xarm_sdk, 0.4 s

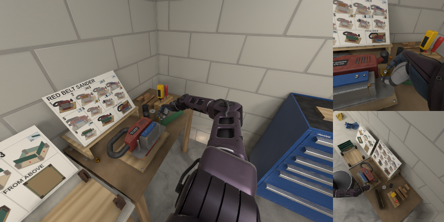R 445 -557 170, 30 51 -81, 88 -48 2, 10, tips 12 23 104, 12 55 105, 6 37 56, -9 35 50, -18 34 45. Base. Head -58 37. Camera 96 -78 659, 43 -68 -60, -85 -53 0
arm.set_servo_cartesian([444.9, -557.3, 170.3, 178.7, -36.2, 62.2])
arm.set_gripper_position(107)
arm.move_thumb(12.5, 23.2, 104.3)
arm.move_index(12.5, 55.3, 104.8)
arm.move_middle(5.6, 36.8, 56.3)
arm.move_ring(-8.5, 34.9, 49.9)
arm.move_little(-18.1, 33.6, 45.4)
base.move(0.0, 0.0, 0.0)
head.move(-58.0, 36.7)

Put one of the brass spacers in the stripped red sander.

arm.set_servo_cartesian([445.3, -557.8, 120.8, 178.5, -39.6, 61.8])
arm.set_gripper_position(0)
arm.move_thumb(12.9, 37.2, 100.3)
arm.move_index(14.5, 42.2, 100.8)
arm.move_middle(5.3, 36.7, 53.6)
arm.move_ring(-8.5, 36.6, 46.7)
arm.move_little(-18.1, 34.6, 43.8)
base.move(0.0, -0.2, 0.0)
